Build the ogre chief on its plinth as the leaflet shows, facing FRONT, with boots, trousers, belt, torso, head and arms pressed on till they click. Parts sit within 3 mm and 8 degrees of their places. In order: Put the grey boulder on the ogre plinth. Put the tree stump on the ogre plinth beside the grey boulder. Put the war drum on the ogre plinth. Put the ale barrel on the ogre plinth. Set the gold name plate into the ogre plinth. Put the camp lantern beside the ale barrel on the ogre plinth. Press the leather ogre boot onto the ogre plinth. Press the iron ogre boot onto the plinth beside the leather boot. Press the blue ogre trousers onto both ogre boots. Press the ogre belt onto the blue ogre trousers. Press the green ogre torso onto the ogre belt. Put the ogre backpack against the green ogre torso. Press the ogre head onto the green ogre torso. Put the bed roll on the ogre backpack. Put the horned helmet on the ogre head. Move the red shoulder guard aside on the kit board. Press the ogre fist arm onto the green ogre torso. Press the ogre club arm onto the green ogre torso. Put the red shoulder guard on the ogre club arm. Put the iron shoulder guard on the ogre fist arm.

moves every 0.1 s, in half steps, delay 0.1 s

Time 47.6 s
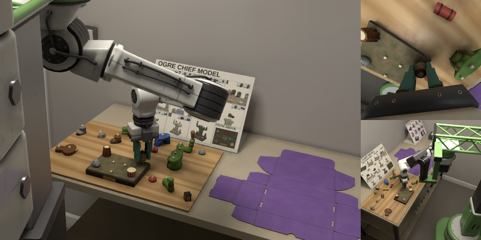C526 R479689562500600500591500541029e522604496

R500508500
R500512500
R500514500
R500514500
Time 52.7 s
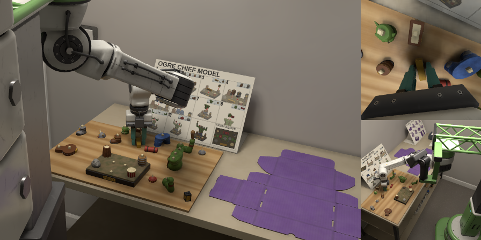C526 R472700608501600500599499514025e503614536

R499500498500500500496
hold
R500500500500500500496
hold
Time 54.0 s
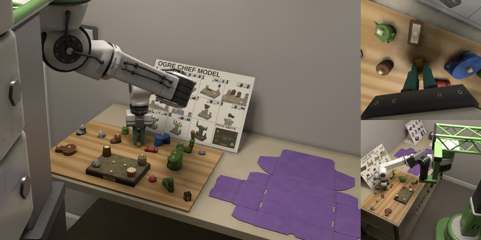C526 R473700608501600500599499514016e503614536

R498478494500498500500
R495468481500490500500
R490466463500480500500
R487472447498472501500
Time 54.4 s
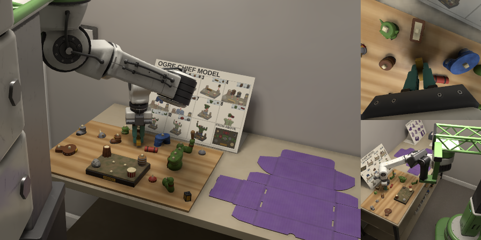C526 R472696606501600500598499517016e505612535

R483482438498470501500
R482486436498468501500
R482488436500468500500
R482490436500470500500
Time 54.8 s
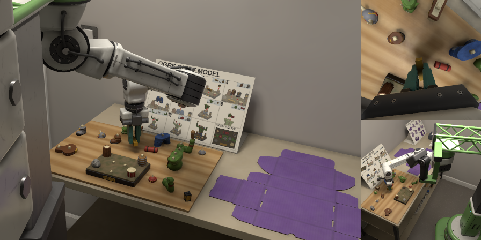C526 R469692594501600500592499538016e511609527

R482490436498470501500e519492465
R482488436498468501500e517492466
R482488436498468501500
R482490436500468500500
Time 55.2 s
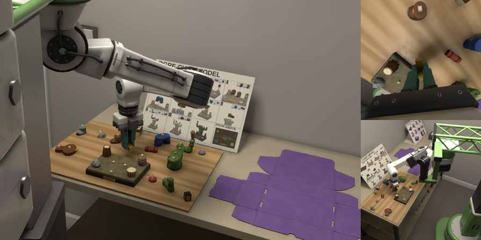C526 R465690582501600500583499556016e515607520

R484490436500470500500
R482488436498470501500
R482488436498468501500
R482490436500468500500
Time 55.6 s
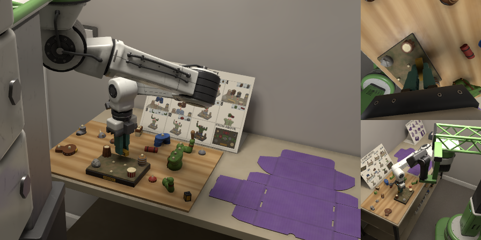C526 R461687567501600501565499576016e519603514

R482490436500470500500e510486478
R483492438498470501500e509488481
R486498442498472501500
R488510458500478500500
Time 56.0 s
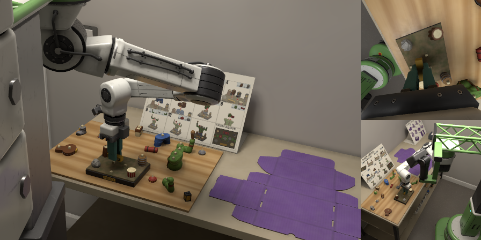C526 R457685553500600501546499589016e522599509

R491522476500486500500
R497524488
R499516496
R500508500
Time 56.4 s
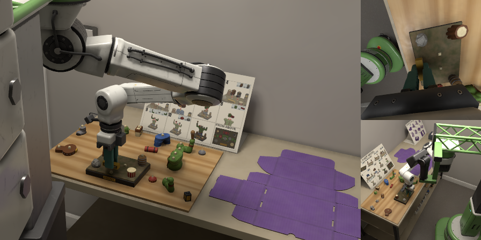C526 R455689547500600500535499594016e522599508

hold
hold
R500500500
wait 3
R500504500501500502500
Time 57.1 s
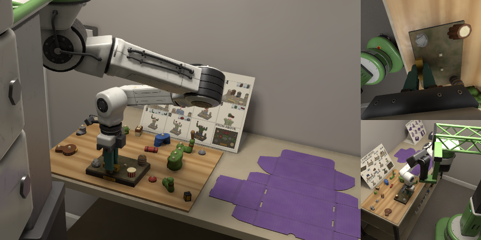C526 R455690547500600500536500593016e521600508

R500508500
R500510500501498502500
R500512500
R500514500
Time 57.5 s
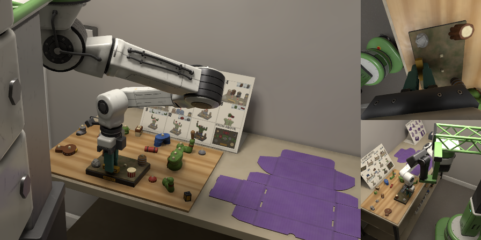C526 R455692547499600501535500594016e521601508

R500512500
R500508500
hold
hold
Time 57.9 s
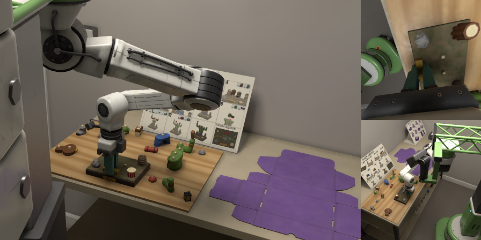C526 R455694547499600501535500594016e521602508

hold
R500500500500500500520
hold
hold
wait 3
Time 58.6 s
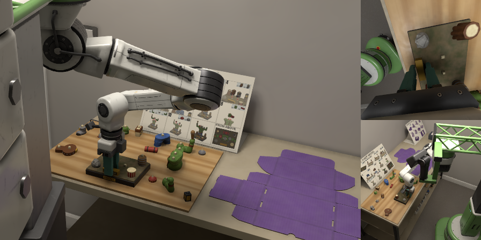C526 R455694547499600501535500594031e521602508

hold
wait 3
Re497516482
Re493538460
Re487552447
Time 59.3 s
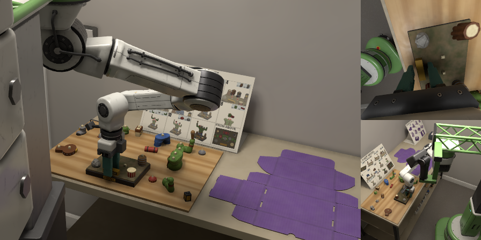C526 R455694547499600501535500594036e521603506

Re482556445
Re479552448
hold
Re492514488
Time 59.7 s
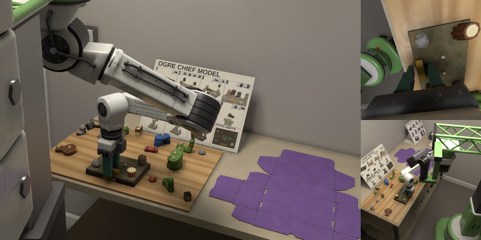C526 R455694547499600501535500594036e517614495

R500500500
hold
hold
R500486500
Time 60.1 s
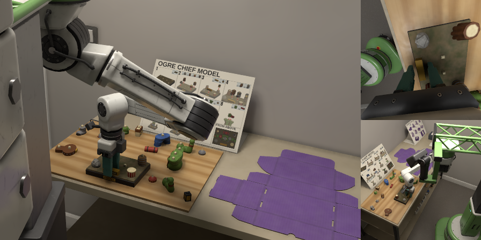C526 R455694547499600501535500594036e516616493

R504470499500502500500
R524456491500512500500
R547450483500522500500
R568462475500528500500e517464427
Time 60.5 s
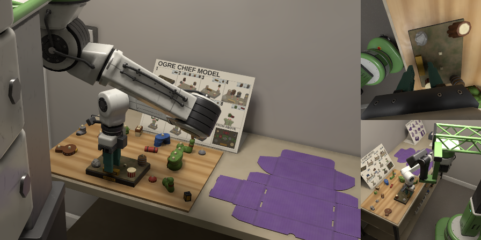C526 R456690547499600501536500593036e518613492

R579478471500532500500e509468414
R584488468500534500500e504468410
R586492467498534499500e499470417
R587494469498534499500e495474423
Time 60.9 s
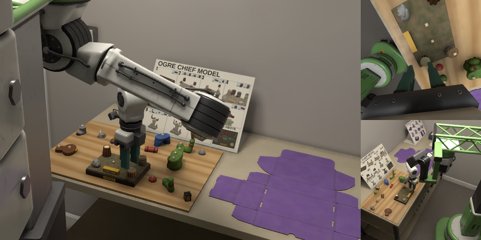C526 R473683540499600501558500581036e521605474

R587494469500534500500
R586494467500534500500
R586494467499532498500
R586494467500532500500e484480444
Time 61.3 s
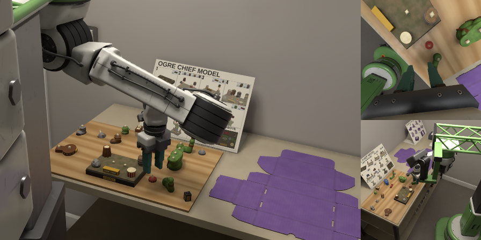C526 R490682534500600501575500566036e519599459

R586496467500534500500e481488449
R585502470500534500500e482496459
R577512472499530498500
R555528480499522498500
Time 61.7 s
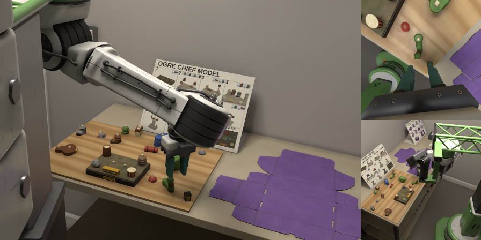C526 R510681527500600500590500543036e516596448

R528542490500512500500
R509538495500506500500
R501524498
R500512500
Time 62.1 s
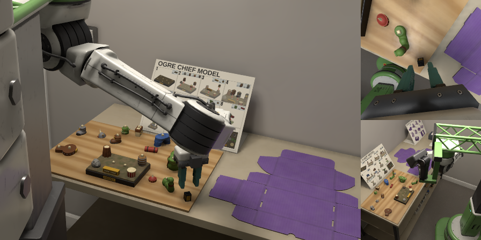C526 R518688524500600500594500533036e514599447

hold
hold
hold
R501508502
R499520502
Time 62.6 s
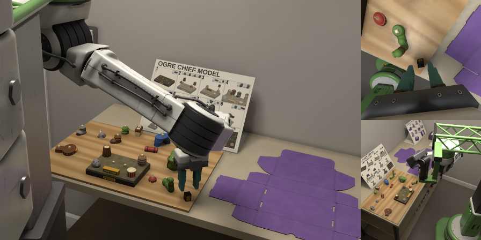C526 R518690524500600500595500533036e514600447

R499534502
R500540500e491528507
R500534500
R500522500
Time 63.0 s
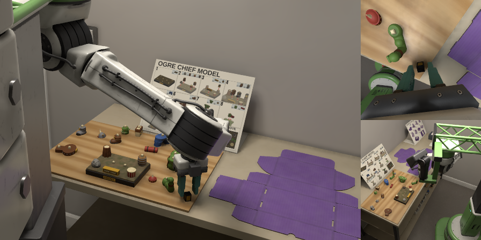C526 R518696524500600500595500533036e513604449

R500510500
hold
hold
hold
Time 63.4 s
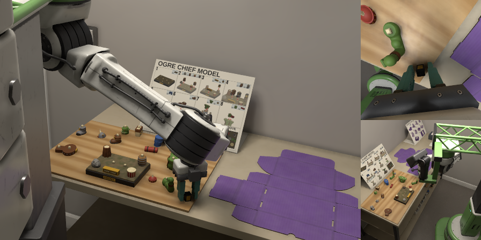C526 R518700524500600500595500533036e512606449

R500498500500500500496
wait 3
R500500500500500500496
hold
R500500500500500500496
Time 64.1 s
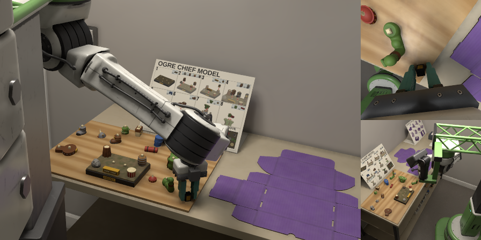C526 R518699524500600500595500533029e512606449

hold
R500500500500500500496
hold
R498500499500500500496
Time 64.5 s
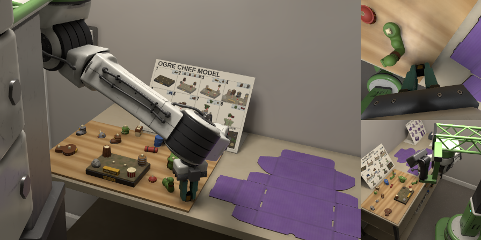C526 R518699524500600500595500533021e512606449

hold
R500498500500500500496
hold
hold
R500500500
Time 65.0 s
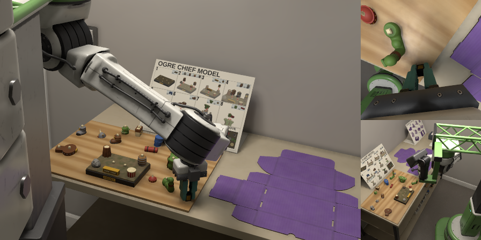C526 R518699524500600500595500533019e512606449

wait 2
R500490500
R500478500
R498458501500502500500
R495444505500504500500
R485440515500508500500e508478500
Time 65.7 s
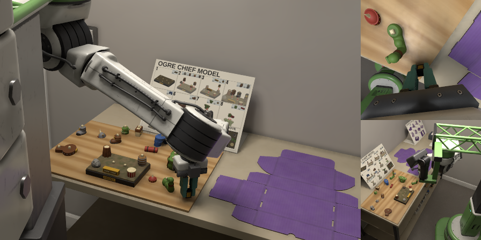C526 R518696524500600500595500532019e513603448

R475444524500514500500e508488508
R468452532500518500500e512494520
R463462538500520500500e513504530
R458474541498520501500e510516537
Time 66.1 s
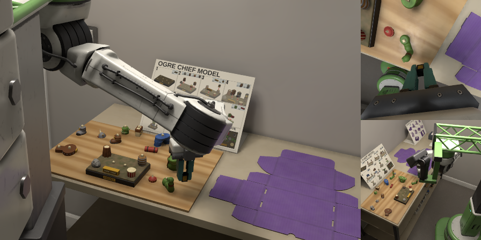C526 R514684528500600500597499525019e515600450

R454480544500522500500e510518543
R455484546500522500500e509520547
R453490547500522500500
R453492547500522500500
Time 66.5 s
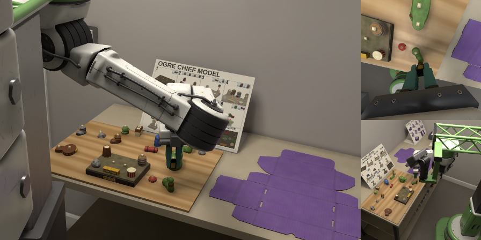C526 R504678538500600500600500507019e517603458

R453494547500522500500
R453494547500524500500
R453494547500524500500
R453494547500522500500
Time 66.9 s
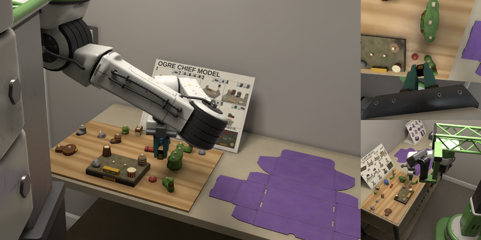C526 R495677547500600500600500493019e518609470

R453494547502522499500
R455498546502522499500e489532555
R458504541500520500500e486534554
R469516530500514500500
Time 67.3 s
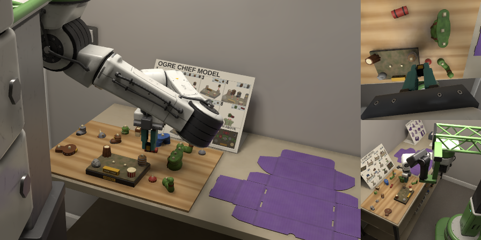C526 R484676558500600500596500474019e517615483

R482524518500508500500
R493524506500504500500
R499516502
R500508500
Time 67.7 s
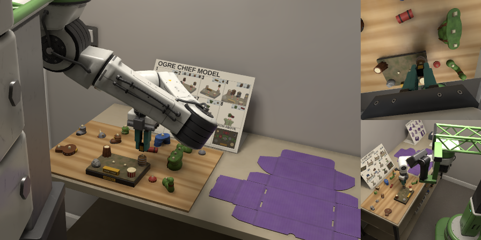C526 R479680563500600499594499466019e515619488

hold
hold
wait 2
R500506500
R500510500
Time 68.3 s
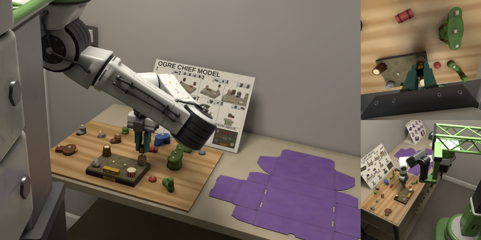C526 R479681563500600500594500466019e515620488

R499514498
R499514498
R500514500
R500512500
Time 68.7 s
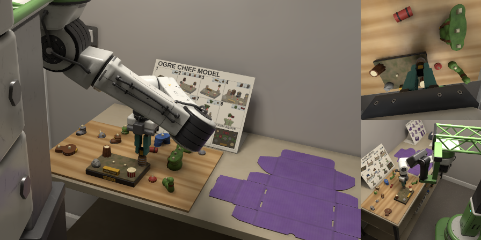C526 R479684563500600500594500466019e514621488

R500506500
hold
hold
R500502500500500500525
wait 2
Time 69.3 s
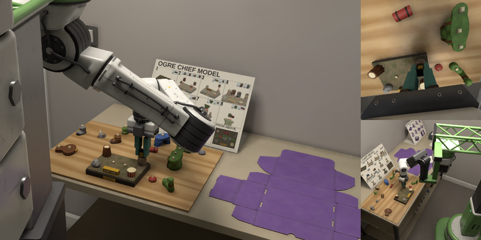C526 R479685563500600500594500466019e514621488

hold
hold
hold
hold
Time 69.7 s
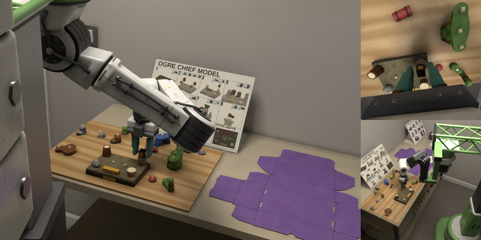C526 R479686563500600500594500466043e514621488

hold
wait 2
R500484500
R499466502500502500500
R489448520500508500500
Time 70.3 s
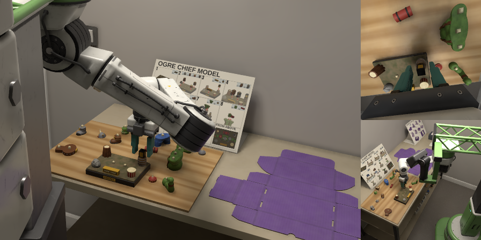C526 R479684563500600500594500466044e514621488

R475442543500512500500e499496554
R459460568500518500500e486510581
R451490585500522500500
R449510591500524500500
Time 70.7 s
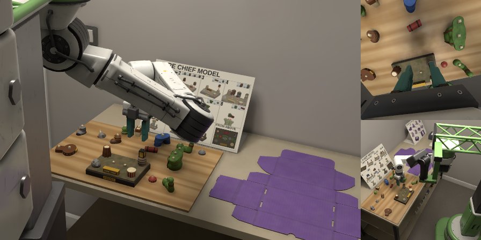C526 R473674574500600500590500456044e514620499

R447518592500526500500
R447522592502526499500
R447524592502524499500
R448522589502524499500
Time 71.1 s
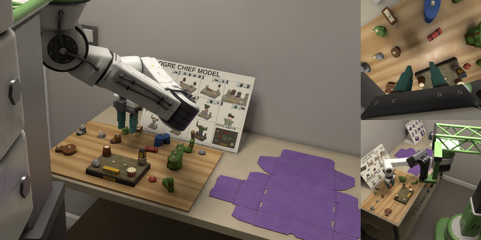C526 R462678593500600499580500440044e506623520

R453524584502522499500
R465532566502518499500
R475538544502512499500
R488534522502506499500
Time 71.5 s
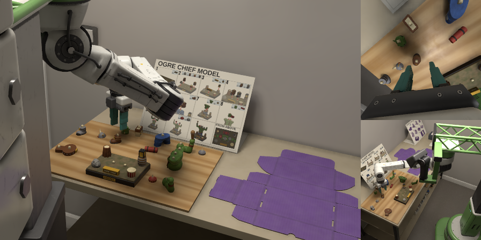C526 R453684609500600499571499429044e495624537

R498526507
hold
R502504499
hold
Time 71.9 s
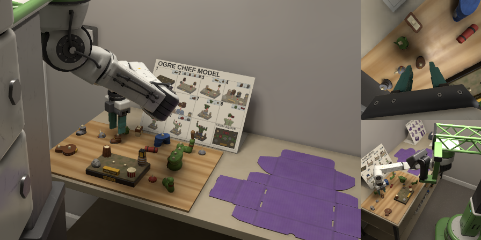C526 R452689611500600500570499428044e492625539

hold
R500508500500502500500
R501518502
R501530502501502502500
R502538499e487520491
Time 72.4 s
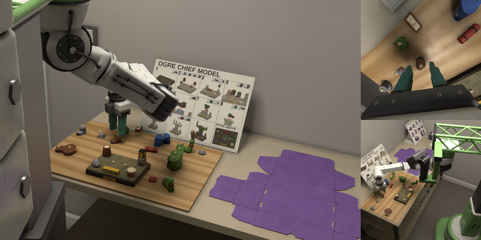C526 R452691611500600500569500428044e491626538

R501532498
R500520500
R500508500
hold
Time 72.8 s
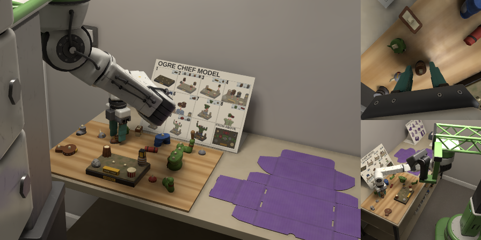C526 R452697611500600500569500427044e489629537

hold
R500500500500500500496
hold
hold
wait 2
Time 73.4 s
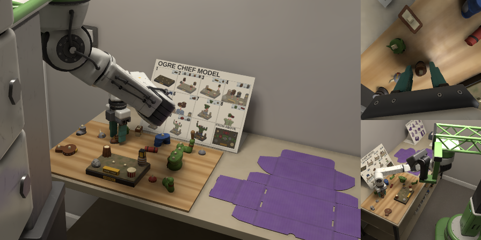C526 R452698611500600500569500427044e489629537

R500498500500500500496
hold
R500498500500500500496
hold
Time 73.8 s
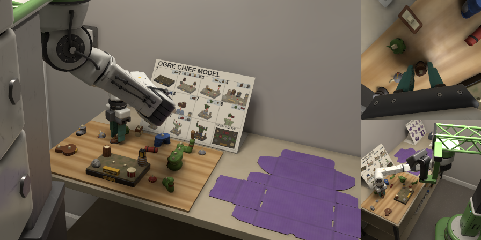C526 R452698611500600500569500427036e489629537

R500500500500500500496
hold
R499500498500500500496
hold
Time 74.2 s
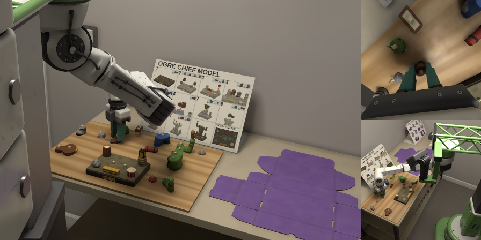C526 R452698611500600500569500427028e489629537

hold
R500500500500500500506
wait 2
R500490500
R500476500
R501454496500498500500
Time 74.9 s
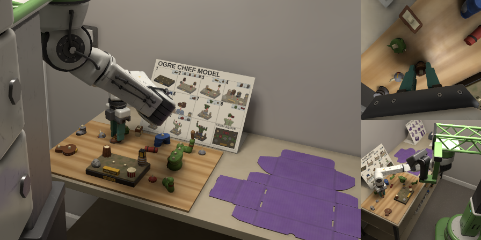C526 R452697611500600500569500427027e489629537

R501440489500494500500
R502438477500488500500
R501446460500482500500
R504456447500478500500
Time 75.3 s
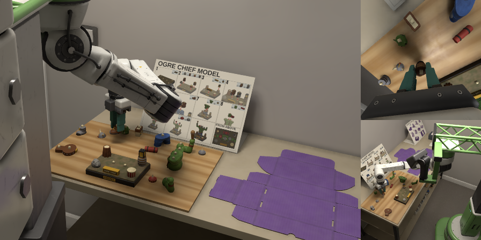C526 R452685607500600500573501432027e494625536

R503468439498474501500
R502480435498472501500
R504488432498472501500
R503492431498472501500e524504452
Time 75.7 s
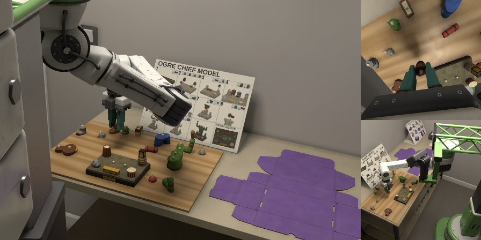C526 R453678594500600500585501447027e501624528

R503496431498472501500e523504448
R503498431500474500500e523500450
R505500430500474500500e523496450
R505500430498472501500e523494450
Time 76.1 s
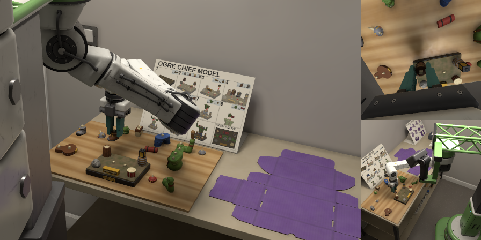C526 R454678581500600500593501463027e506624517

R504504432498472501500e521492450
R503514437498474501500e517492451
R503524443498478501500e512496455
R502534464500484500500
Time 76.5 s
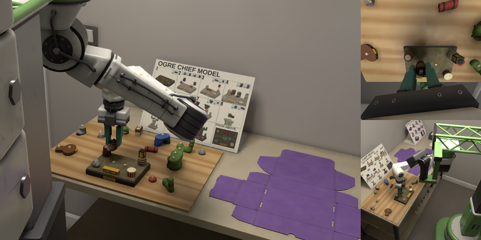C526 R455680565499600500599501484027e511623506

R500538485500492500500
R501530496
R499518498
R500508500
